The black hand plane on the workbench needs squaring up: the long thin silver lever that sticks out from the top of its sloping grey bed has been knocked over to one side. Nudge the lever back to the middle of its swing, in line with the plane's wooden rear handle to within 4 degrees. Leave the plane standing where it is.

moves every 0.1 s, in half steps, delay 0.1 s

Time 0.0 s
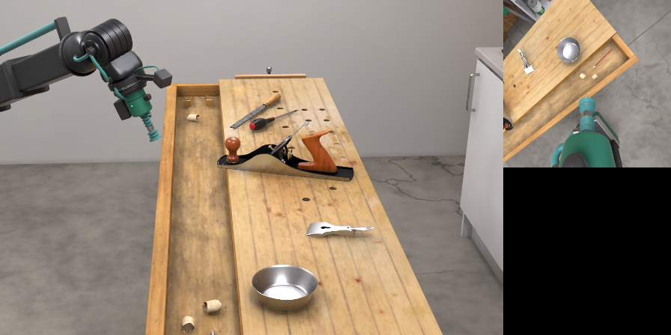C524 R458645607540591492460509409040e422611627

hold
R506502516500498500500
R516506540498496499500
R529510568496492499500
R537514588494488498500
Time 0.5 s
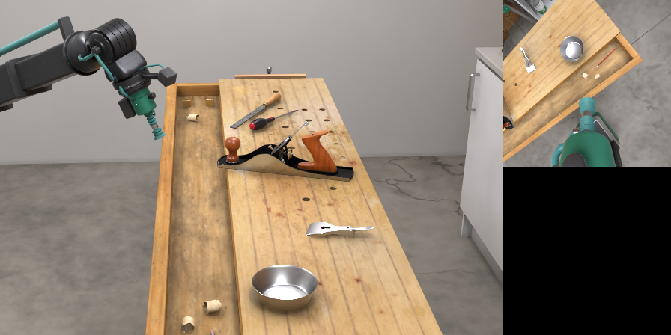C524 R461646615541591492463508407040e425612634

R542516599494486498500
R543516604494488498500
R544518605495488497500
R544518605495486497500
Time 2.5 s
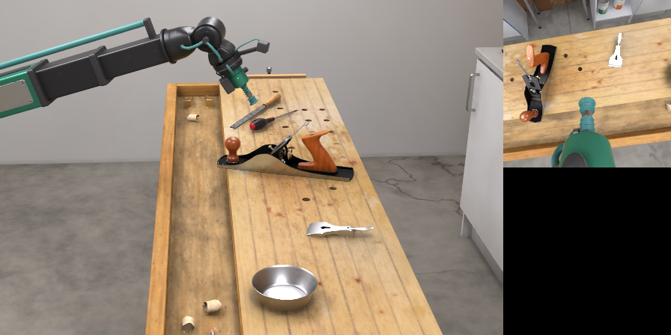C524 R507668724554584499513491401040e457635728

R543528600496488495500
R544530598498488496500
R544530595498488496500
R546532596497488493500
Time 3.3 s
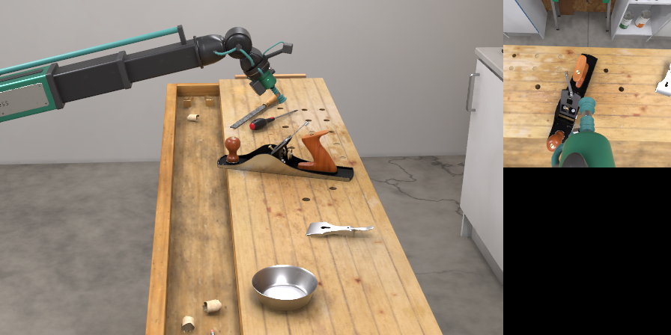C524 R526682766560580505528485405040e472649762

R543550583497490493500
R538550569499492494500
R528544548499496497500
R519534532499498497500
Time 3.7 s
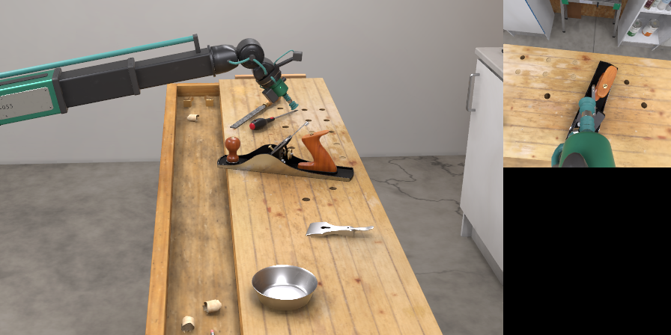C524 R534692780562578507533482407040e479659774

R512522518
R503508507
hold
R500500500
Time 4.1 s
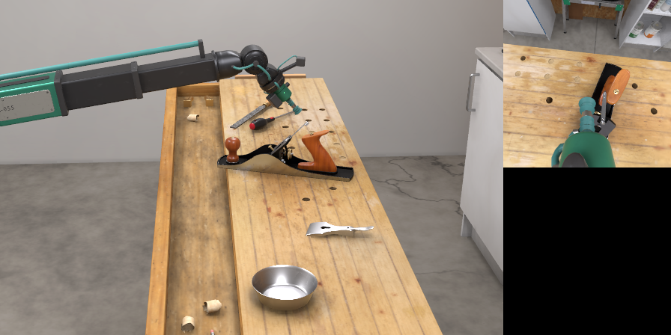C524 R535695783563577507533482407040e480662776

hold
hold
R504512498
R508526498
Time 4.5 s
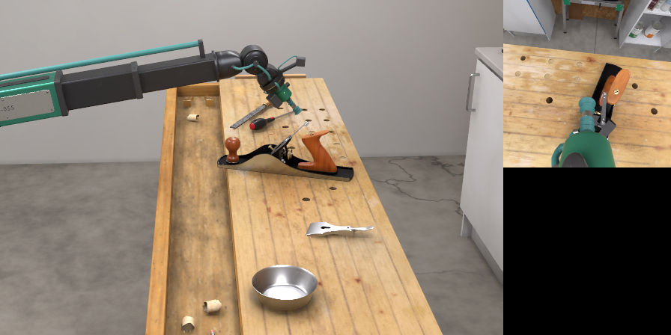C524 R535696783563577507533482407040e481663776

R512534496
R515532496
R513522492
R512512489
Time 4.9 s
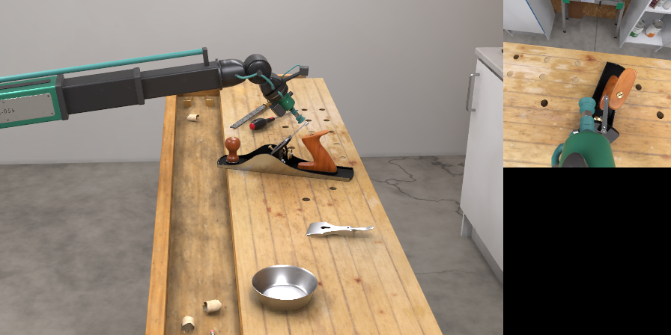C524 R538703782563577507533482407040e483668775

R508502484
R507494483
R504492483
R503492485
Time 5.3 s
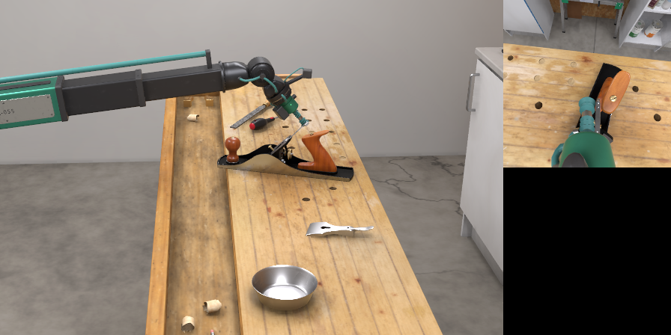C524 R540702779563577507533482407040e485668772

R501492484
R500494483
R500496483
R500496486
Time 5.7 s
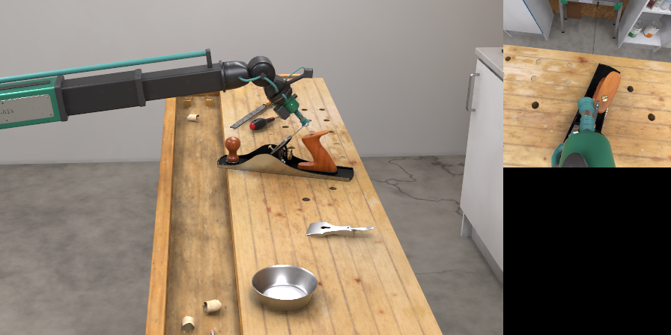C524 R540701775563577507533482407040e485667769

R501496488
R500498493
R499500494
R499500497
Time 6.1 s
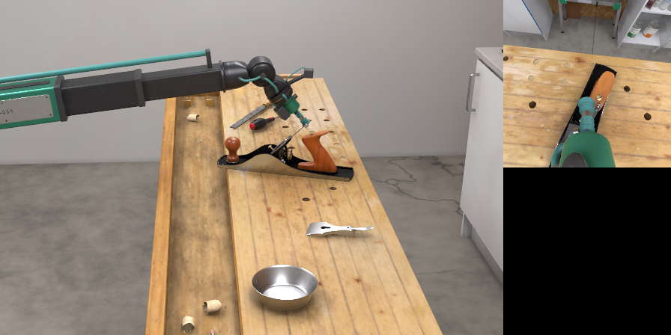C524 R540701773563577507533482407040e485666768

hold
hold
R497492505
R489480509
R474460509
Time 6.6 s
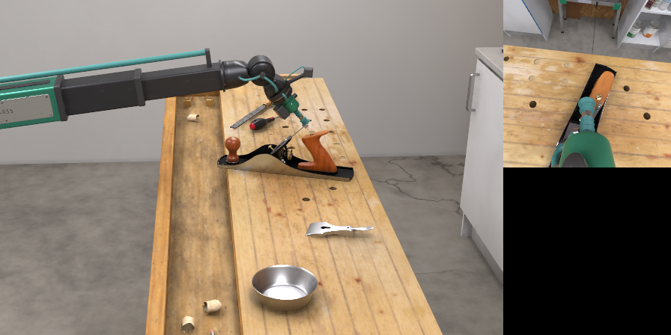C524 R539699774563577507533482407040e484664769

R461442507
R451424501
R447416496
R456426494
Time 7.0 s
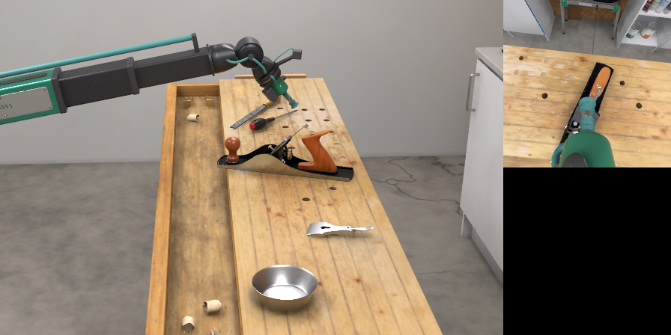C524 R529684775563577507533482407040e475652769

R467444495
R483470496
hold
hold
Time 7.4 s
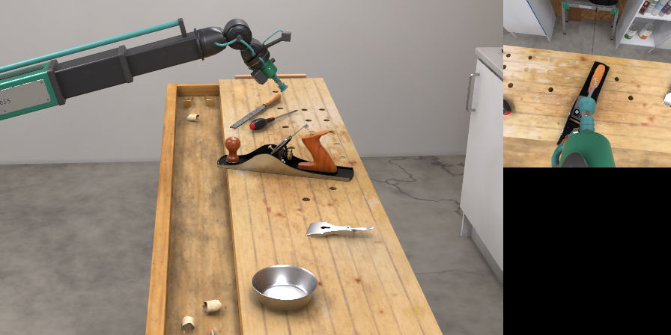C524 R525676774563577507533482407040e470645768

hold
hold
hold
hold
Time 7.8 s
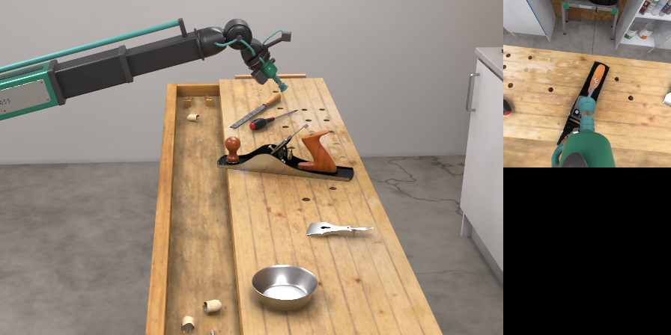C524 R525676774563577507533482407040e470645768

hold
hold
hold
hold
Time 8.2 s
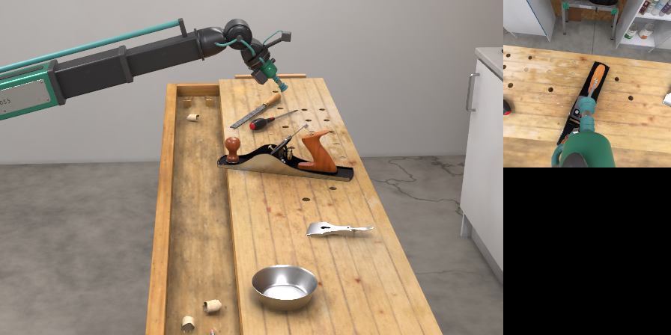C524 R525676774563577507533482407040e470645768

done
